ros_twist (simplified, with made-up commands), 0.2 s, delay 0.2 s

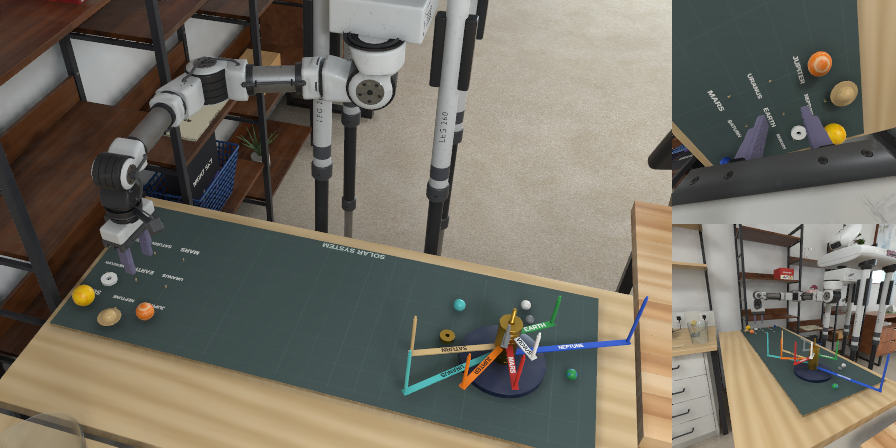R 691 -368 95, 0 1 -100, 99 -12 -1, 47. Base. Camera 1542 305 1086, -72 -21 -66, -29 96 0

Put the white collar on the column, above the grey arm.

twist: {linear: {x: 0.001, y: -0.118, z: -0.059}, angular: {x: 0.00, y: 0.01, z: -0.26}}
gripper: {position: 0.047}
cmd_vel: {linear: {x: 0.000, y: 0.000}, angular: {z: 0.00}}
